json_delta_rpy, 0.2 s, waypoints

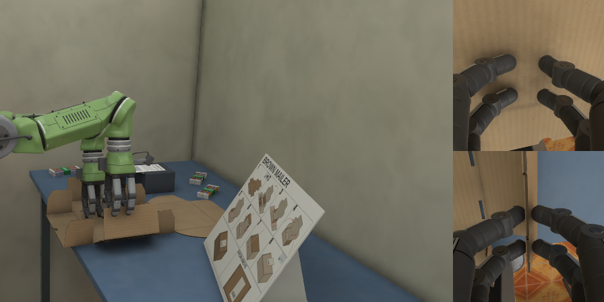R 504 -168 112, 0 -16 -99, -1 -99 16, 4, tips 18 -9 147, 18 10 147, -18 11 147, -18 -9 147. L 501 36 23, 0 -25 -97, -1 -97 25, 19, tips 18 16 147, 18 -19 147, -18 -18 147, -18 17 147. Base. Camera 90 -1362 603, 50 83 -25, 87 -49 9

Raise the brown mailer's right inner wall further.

{"right": {"position": {"x": 0.4, "y": -8.6, "z": 12.7}, "rotation": {"roll": 4.5, "pitch": -0.4, "yaw": 0.0}, "grip": 0.16, "thumb": {"thumb_x": 0.0, "thumb_y": -6.3, "thumb_z": -1.1}, "index": {"index_x": 0.0, "index_y": 5.6, "index_z": -1.1}, "middle": {"middle_x": 0.0, "middle_y": 7.3, "middle_z": -0.5}, "ring": {"ring_x": 0.0, "ring_y": -7.4, "ring_z": -0.4}}, "left": {"position": {"x": -25.6, "y": 12.0, "z": 47.2}, "rotation": {"roll": -1.2, "pitch": 0.5, "yaw": 0.3}, "grip": 0.07, "thumb": {"thumb_x": 0.0, "thumb_y": -5.4, "thumb_z": -2.0}, "index": {"index_x": 0.0, "index_y": 10.2, "index_z": -3.6}, "middle": {"middle_x": 0.0, "middle_y": 10.3, "middle_z": -3.7}, "ring": {"ring_x": 0.0, "ring_y": -8.4, "ring_z": -2.5}}, "base": {"forward": 0.3, "left": 0.0, "turn_left": 0.0}}
